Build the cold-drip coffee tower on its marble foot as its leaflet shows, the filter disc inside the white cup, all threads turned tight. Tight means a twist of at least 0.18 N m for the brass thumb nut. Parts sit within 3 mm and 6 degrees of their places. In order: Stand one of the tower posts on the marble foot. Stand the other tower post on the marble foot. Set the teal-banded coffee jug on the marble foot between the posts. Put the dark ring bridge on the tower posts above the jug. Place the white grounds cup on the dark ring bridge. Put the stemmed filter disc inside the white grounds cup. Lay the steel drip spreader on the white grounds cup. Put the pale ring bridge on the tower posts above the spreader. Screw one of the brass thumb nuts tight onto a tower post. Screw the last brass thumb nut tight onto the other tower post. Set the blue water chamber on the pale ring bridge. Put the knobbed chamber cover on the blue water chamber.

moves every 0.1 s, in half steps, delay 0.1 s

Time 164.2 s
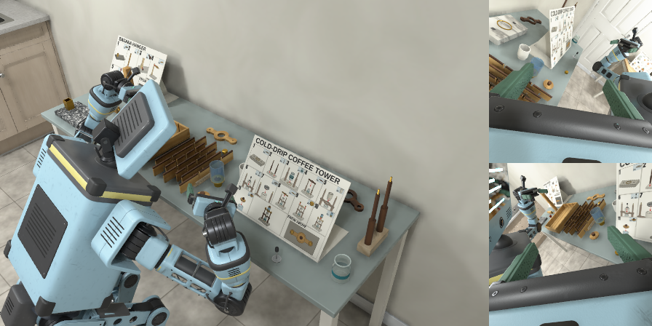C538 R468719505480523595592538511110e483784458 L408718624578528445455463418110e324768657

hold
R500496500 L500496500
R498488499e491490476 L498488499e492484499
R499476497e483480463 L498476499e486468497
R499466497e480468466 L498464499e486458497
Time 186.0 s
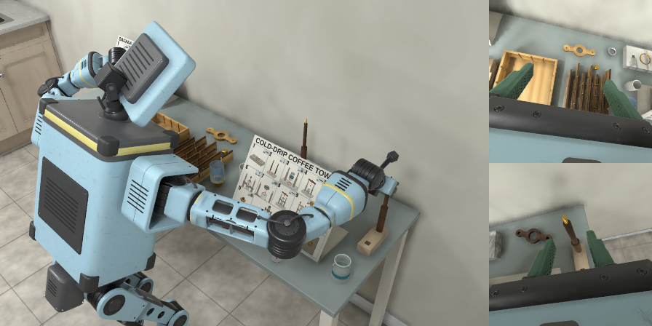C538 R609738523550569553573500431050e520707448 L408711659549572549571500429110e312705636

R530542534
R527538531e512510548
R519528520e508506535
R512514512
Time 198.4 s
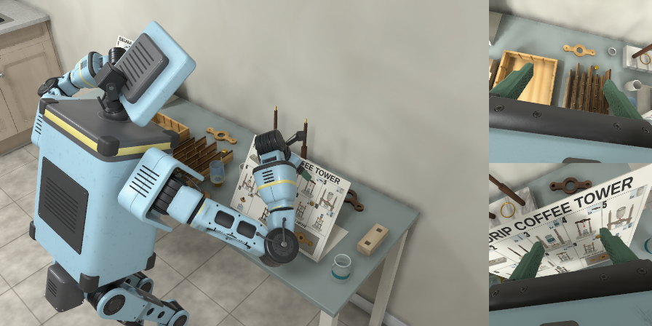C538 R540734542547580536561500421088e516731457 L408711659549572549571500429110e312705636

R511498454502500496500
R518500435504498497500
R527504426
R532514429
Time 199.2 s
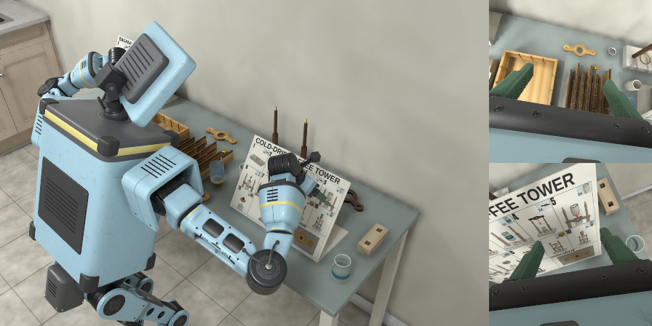C538 R552740517548580536561500421088e503726427 L408711659549572549571500429110e312705636

R526554419490508511500
R518552417490506511500
R511554414490506511500
R508554415492506512500
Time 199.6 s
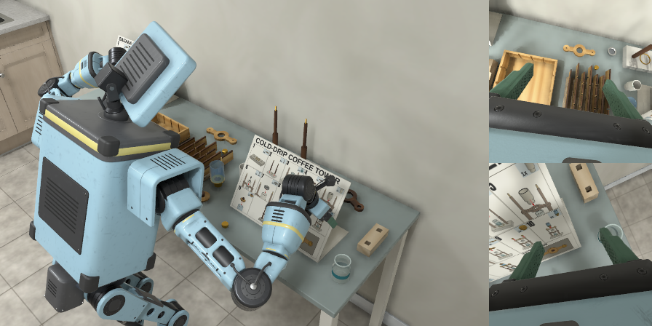C538 R557752499542586529558499418088e493735422 L408711659549572549571500429110e312705636

R509558418492506512500
R509558431493506510500
R510556447494506508500
R512548466495504506500
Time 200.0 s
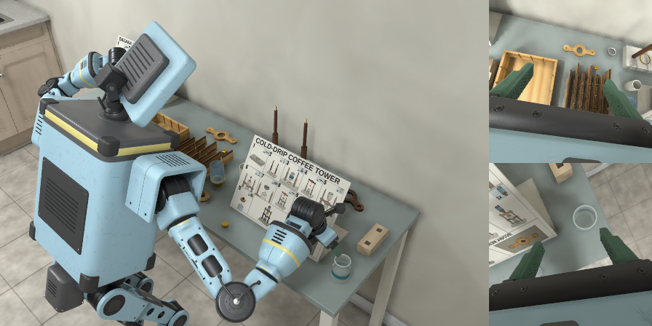C538 R558764482536590523554500416088e485739419 L408711659549572549571500429110e312705636

R511536486
R508522497
R503510499
hold
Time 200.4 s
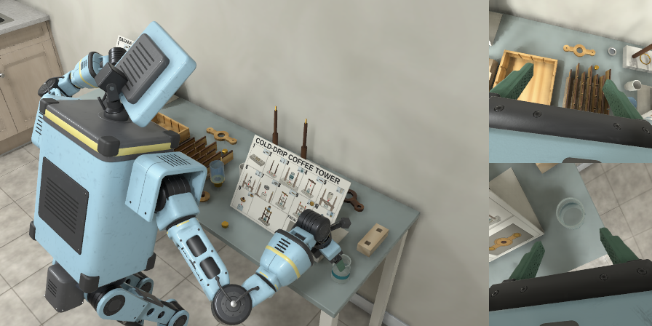C538 R560771479535591521553500415088e484740419 L409711659549572549571500429110e312705636

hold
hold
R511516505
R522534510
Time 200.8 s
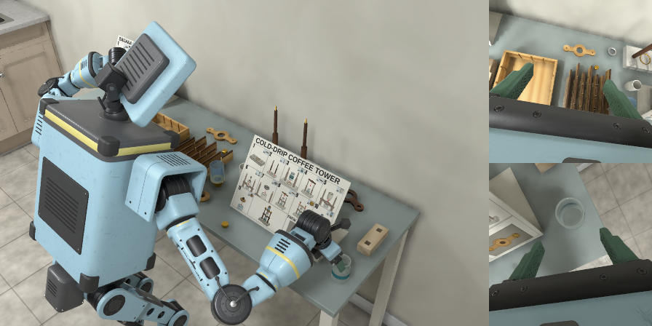C538 R561773479535591521553500415088e485740419 L408711659549572549571500429110e312705636

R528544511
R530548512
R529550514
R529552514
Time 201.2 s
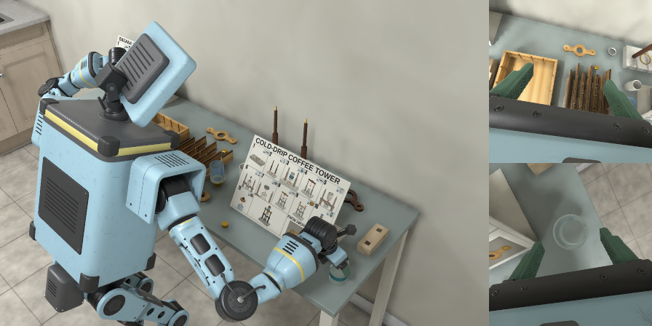C538 R567783482534592521553499415088e488741423 L409711659549572549571500429110e312705636

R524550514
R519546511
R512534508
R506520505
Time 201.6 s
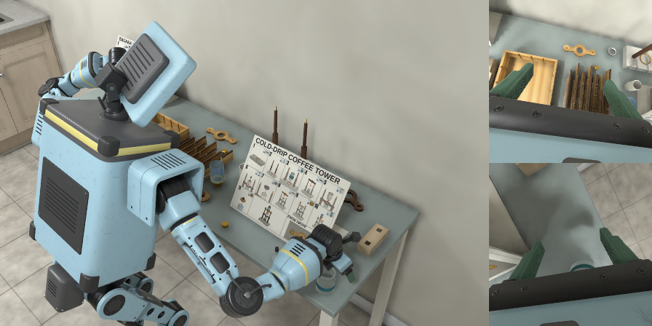C538 R572793484535591521553499415088e491743427 L409711659549572549571500429110e312705636

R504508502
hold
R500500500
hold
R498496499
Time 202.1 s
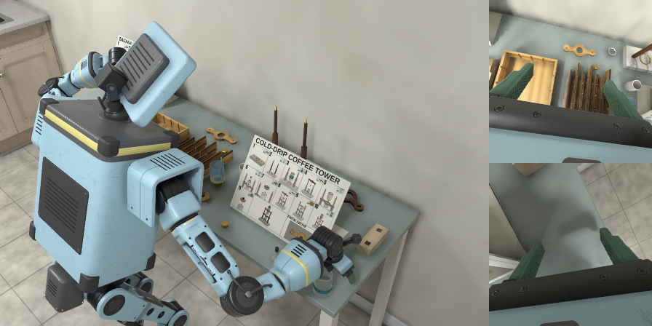C538 R572794485535591521553499415088e491744427 L409711659549572549571500429110e312705636

R491478496
R485454490e491488482
R477432484e489482477
R470418479e485480471
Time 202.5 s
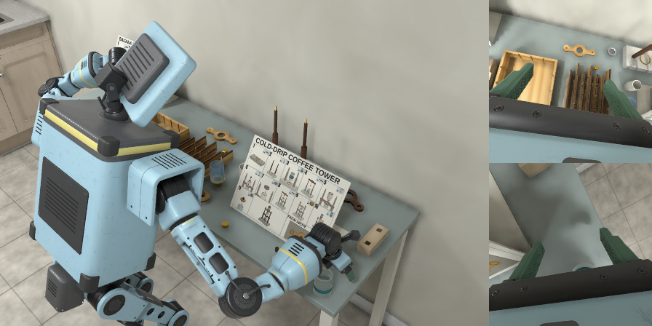C538 R569785483535591521553500415088e489741424 L409711659549572549571500429110e312705636

R459428465501502498500e464494465
R447446448503504495500
R433458441503502495500
R425468444
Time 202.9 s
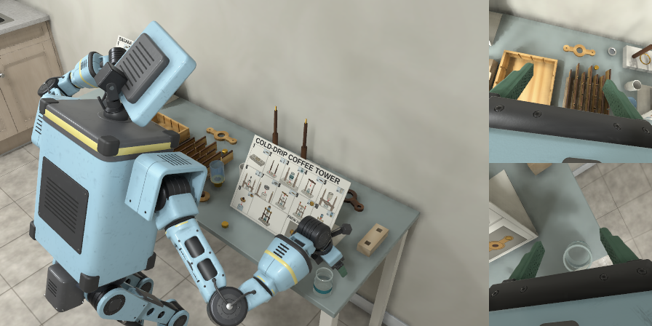C538 R558771473538590522552499414088e477742416 L409711659549572549571500429110e312705636

R431480453498498504500
R446490465497496507500
R473506482495498506500
R495522496
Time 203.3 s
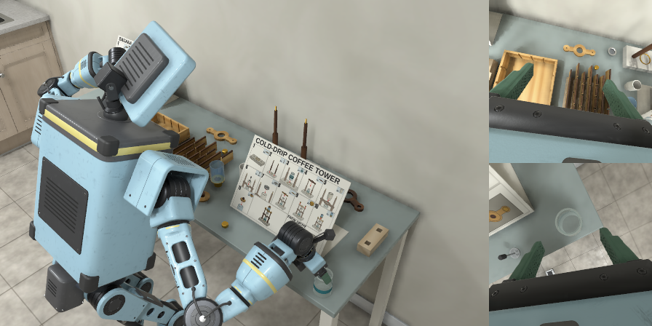C538 R546769465535591521553499415088e467743412 L408711659549572549571500429110e312705636

R504518502499500502500
hold
hold
hold
R506518505
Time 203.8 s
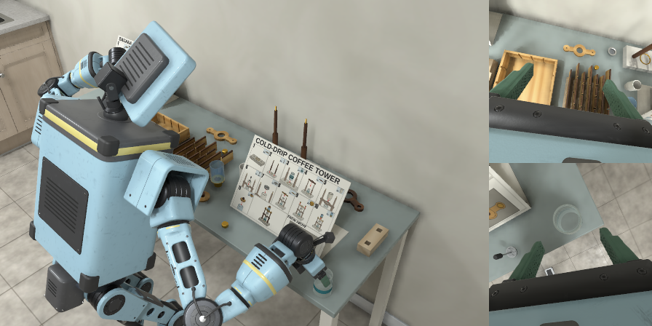C538 R547771466535591521553499415088e467743412 L408711659549572549571500429110e312705636

R515536510
R518546513
R520550514
R520552514
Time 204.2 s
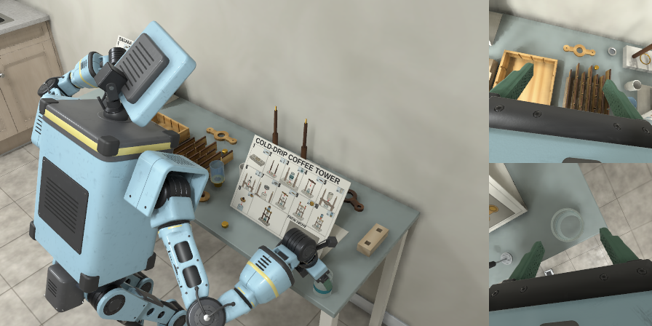C538 R551781468534592521553499415088e469745414 L409711659549572549571500429110e312705636

R520552514
R518550513
R516546512
R512532508
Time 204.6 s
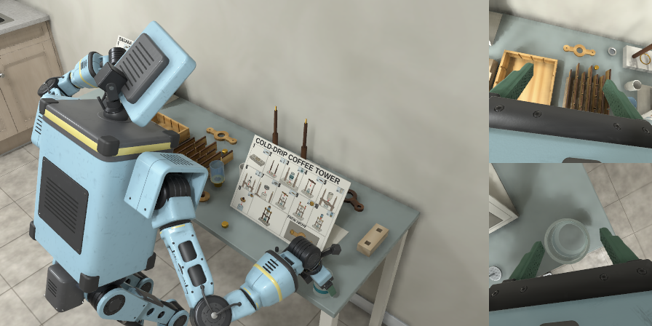C538 R555792471535592520553499415088e472747417 L409711659549572549571500429110e312705636

R506518505
R504508502
hold
hold
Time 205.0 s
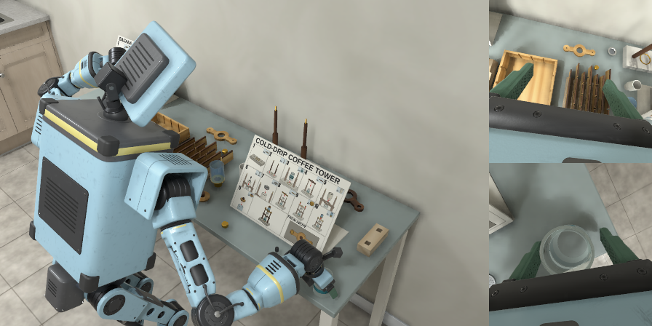C538 R556794472535592521553499415088e472748418 L409711659549572549571500429110e312705636

hold
R498500499500500500460
R500500500500500500460
R500500500500500500460
R500500500500500500460
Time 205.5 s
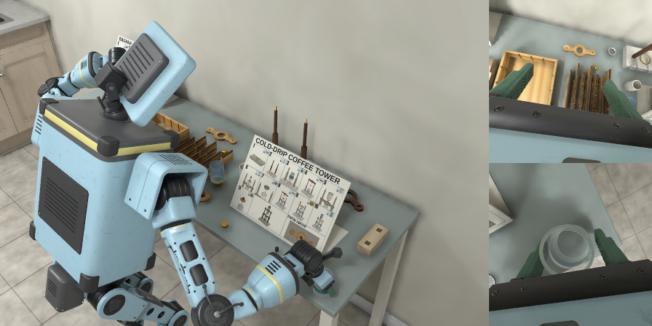C538 R556794472535592521553499415058e472748418 L408711659549572549571500429110e312705636

R500500500500500500490
R500500500500500500490
R500486500500500500490
R500462500
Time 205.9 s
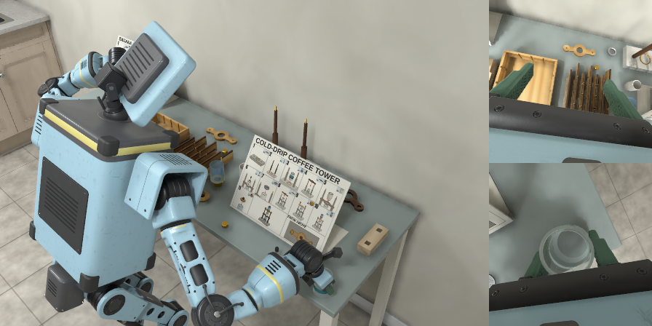C538 R556793472535592521553499415056e472747418 L409711659549572549571500429110e312705636

R497442516502500501500
R489434546505500504500e527492509
R484432570506500505500
R480438583508500506500
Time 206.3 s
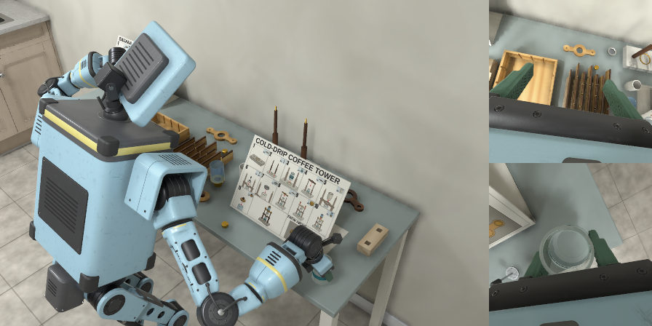C538 R554779480533592523553503415056e478745419 L408711659549572549571500429110e312705636

R477444589510500507500
R477444593512500508500
R477446593512500508500
R476446595510500507500
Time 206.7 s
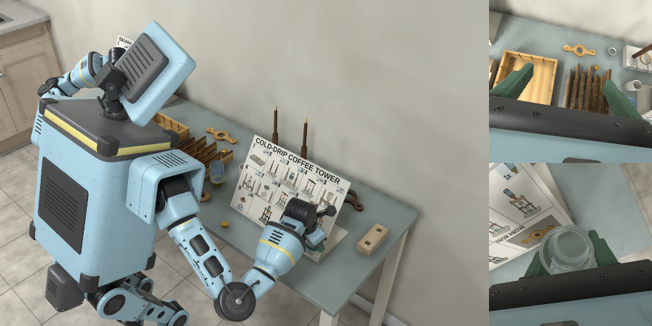C538 R549767501528591530552512415056e489743426 L409711659549572549571500429110e312705636

R475446592510498507500e557488548
R473442589510494507500e554490553
R468436584509488509500
R464430578509482509500
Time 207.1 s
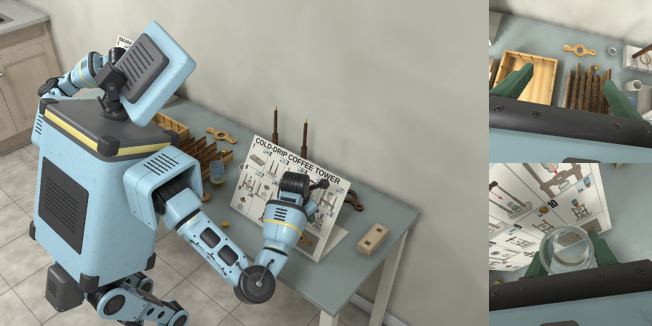C538 R543755520522590537554520419056e502739437 L409711659549572549571500429110e312705636

R459426571508476511500
R454422562506470510500e547468554
R454424549505466509500e544448537
R456426536503464508500e541436525
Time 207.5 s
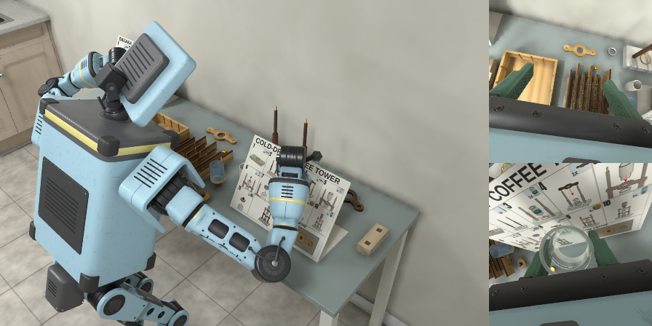C538 R533738534507590544568528433056e513732448 L409711659549572549571500429110e312705636

R457432524500462509500e535438519
R460438514500462509500e528446520
R463440509499464506500e523448518
R464444505497464505500e520450514
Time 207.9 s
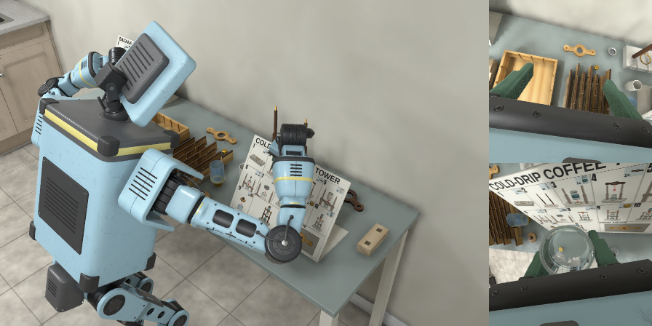C538 R524724538490590543583532453056e519719452 L409711659549572549571500429110e312705636

R469452500498468504500e515456514
R475464497498474504500e511468510
R484476497498482504500e506478505
hold
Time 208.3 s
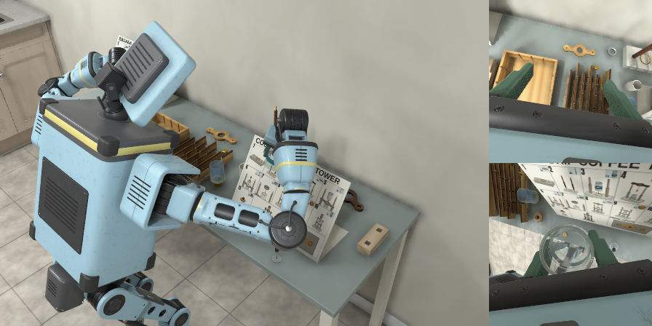C538 R519716538479590538589533470056e522711455 L408711659549572549571500429110e312705636

R500496500
hold
hold
R500500500 B500499501
B502496504
